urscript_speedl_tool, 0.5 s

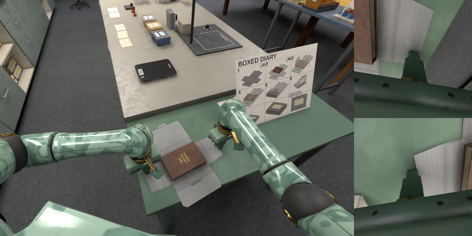R 176 597 352, 1 100 0, -88 1 -48, 0. L -112 596 247, -1 100 0, -88 -1 -47, 0. Base. Camera 610, 0 76 64, 100 0 0

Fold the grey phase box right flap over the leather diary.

speedl(in_tool([0.000, 0.017, -0.051, -0.28, 0.00, 0.07]), a=5) # right
rq_move(254) # right
speedl(in_tool([0.000, 0.000, 0.000, 0.00, 0.00, 0.00]), a=5) # left
rq_move(255) # left
set_base([0.000, 0.000, 0.000])
